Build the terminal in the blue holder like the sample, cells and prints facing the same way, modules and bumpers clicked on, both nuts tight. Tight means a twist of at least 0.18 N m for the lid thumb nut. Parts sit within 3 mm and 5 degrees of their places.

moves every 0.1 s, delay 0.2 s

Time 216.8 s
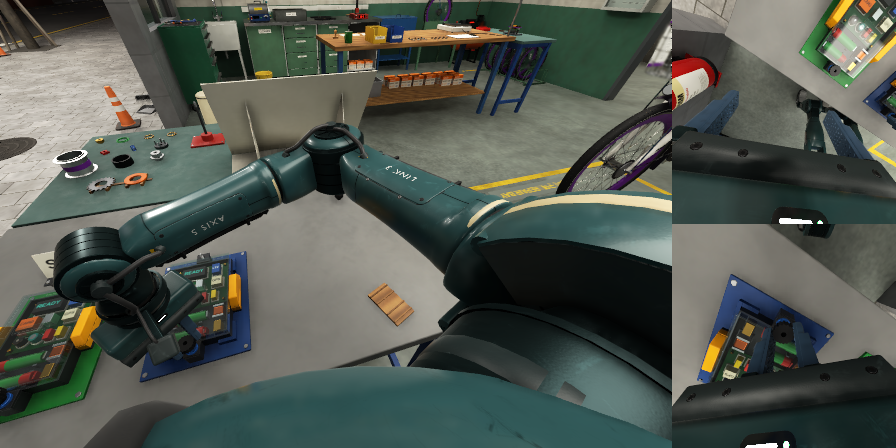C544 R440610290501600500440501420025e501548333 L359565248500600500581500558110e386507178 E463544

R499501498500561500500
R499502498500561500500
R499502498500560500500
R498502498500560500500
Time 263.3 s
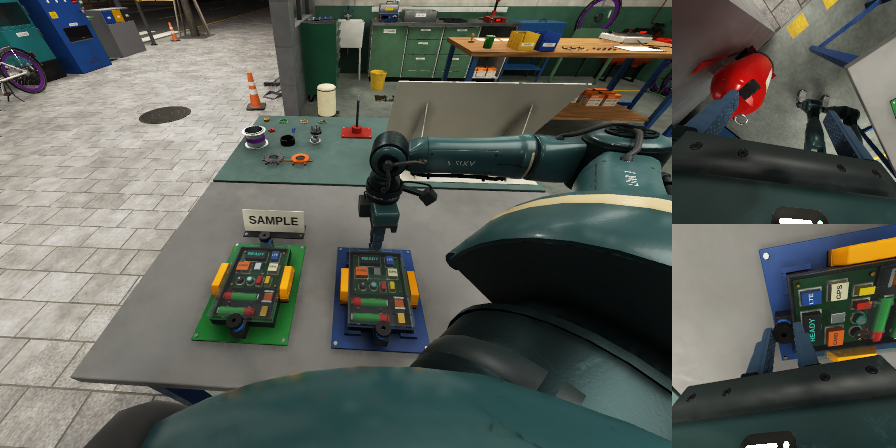C544 R524610347501600499502499400025e596546326 L359565248500600500581500558110e386507178 E463544

hold
R500500500500491500500
R501499500500468500500e501496500
R501499500500448500500
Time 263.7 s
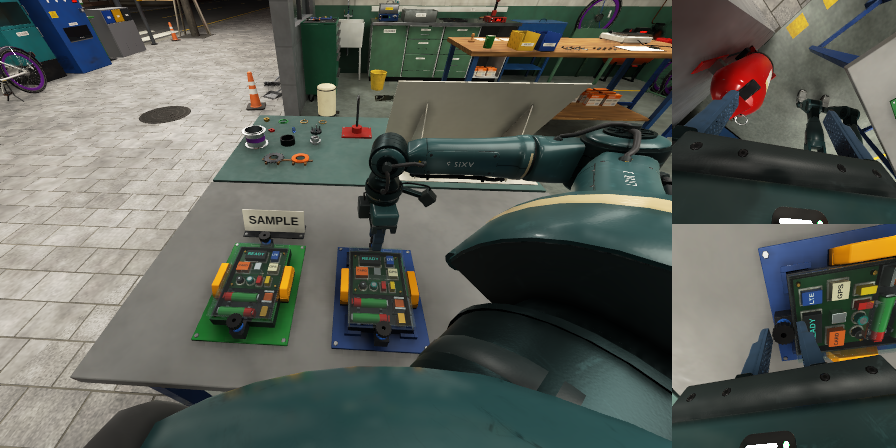C544 R524610346501600499503499400033e596547326 L359565248500600500581500558110e386507178 E463544

R501499500500441500500
R500500500500440500500
R500500500500440500500
R500500500500439500500
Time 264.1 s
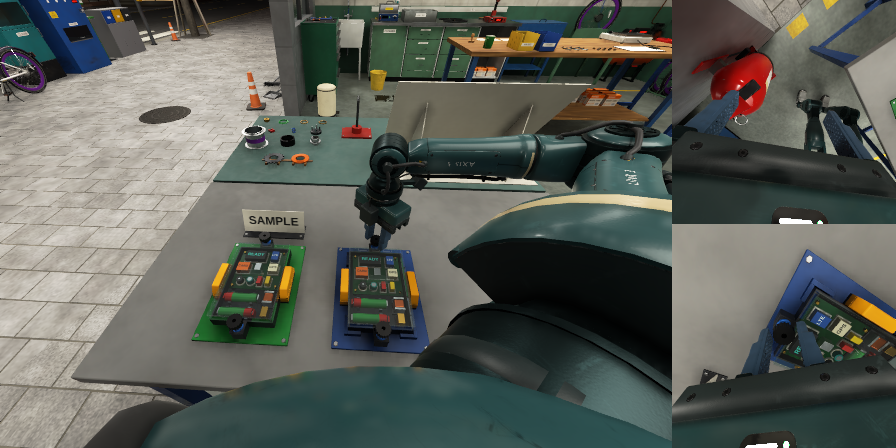C544 R524610346501600499569499428033e596546326 L359565248500600500581500558110e386507178 E463544

R500500500500439500500
R500500500500439500500
R500500500500439500500
R500500500500440500500
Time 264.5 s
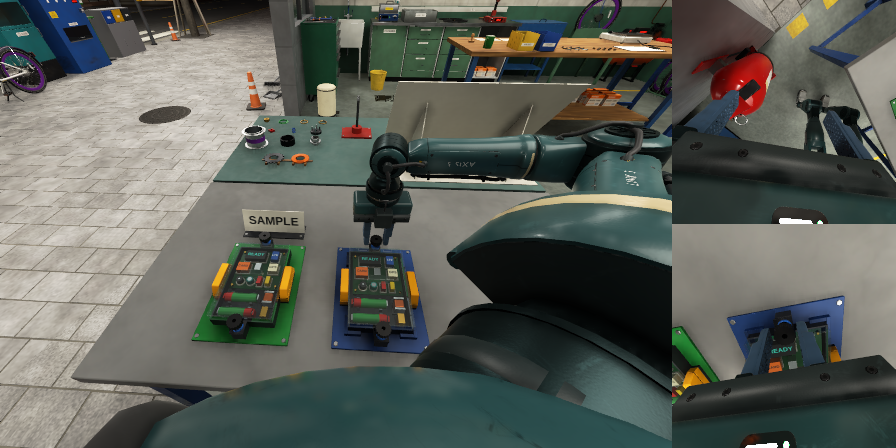C544 R524610346501600499600499509033e596546326 L359565248500600500581500558110e386507178 E463544

R500500500499440500500e501496501
R500500500499440500500
R500499501500440501500
R500500500500439500500
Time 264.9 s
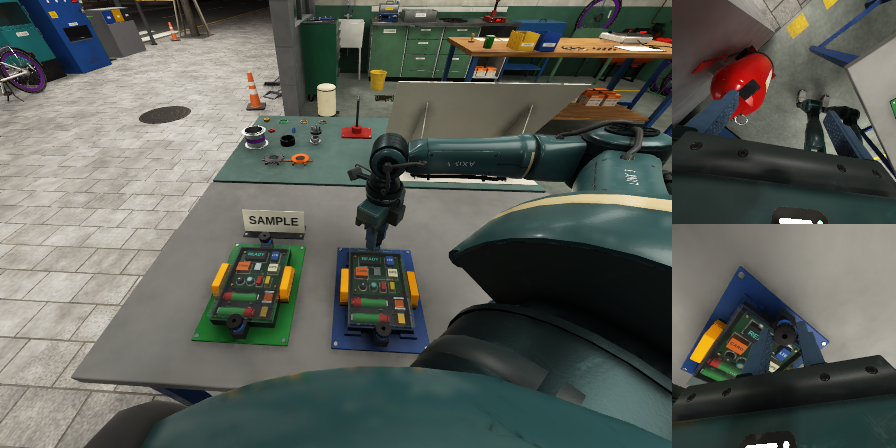C544 R524610346501600499555500583033e596546326 L359565248500600500581500558110e386507178 E463544

R500500500500439500500
R500500500500440500500
R500500500500440500500
R500500500500439500500
